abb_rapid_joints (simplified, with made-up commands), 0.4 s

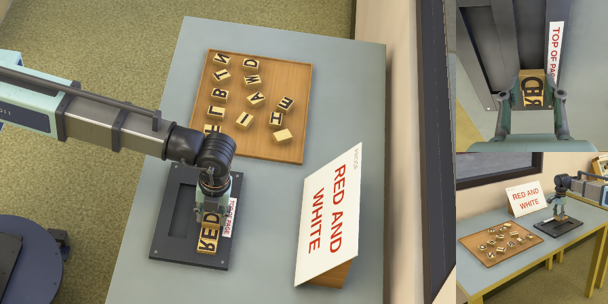R joints 7 87 96 76 0 -87 -98, 676 -79 49, 0 0 -100, 100 1 0, 41. Torso joints 640. Camera 770 -988 1439, -5 62 -78, 99 15 6
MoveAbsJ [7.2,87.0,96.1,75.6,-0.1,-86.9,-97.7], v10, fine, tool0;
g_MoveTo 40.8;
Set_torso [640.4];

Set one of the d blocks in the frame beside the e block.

MoveAbsJ [7.3,85.4,96.6,76.2,-0.1,-85.3,-97.8], v50, fine, tool0;
g_MoveTo 25.9;
